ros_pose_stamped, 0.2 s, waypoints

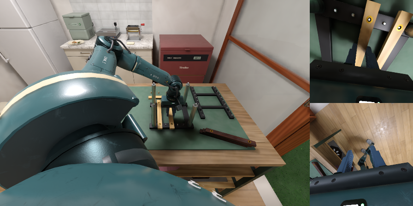R 386 -393 321, 0 1 -100, -73 -68 0, 46. L 404 417 45, 0 0 -100, -84 53 0, 23. Base. Head 57 43. Camera 72 68 569, 40 62 -68, 84 -54 0
right_pose: {position: {x: 0.3858, y: -0.3926, z: 0.3211}, orientation: {x: -0.918, y: 0.397, z: 0.003, w: 0.004}}
right_gripper: {position: 0.0455}
left_pose: {position: {x: 0.4039, y: 0.4167, z: 0.0450}, orientation: {x: -0.482, y: 0.876, z: 0.001, w: 0.001}}
left_gripper: {position: 0.0229}
base: {forward: 0.0000, left: 0.0000, turn_left: 0.000}
head: {pan: 0.999, tilt: 0.749}

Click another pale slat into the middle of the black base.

right_pose: {position: {x: 0.3877, y: -0.3912, z: 0.3221}, orientation: {x: -0.919, y: 0.395, z: 0.004, w: 0.003}}
left_pose: {position: {x: 0.4038, y: 0.4167, z: 0.0455}, orientation: {x: -0.483, y: 0.876, z: -0.003, w: -0.004}}
left_gripper: {position: 0.0309}
head: {pan: 0.997, tilt: 0.749}
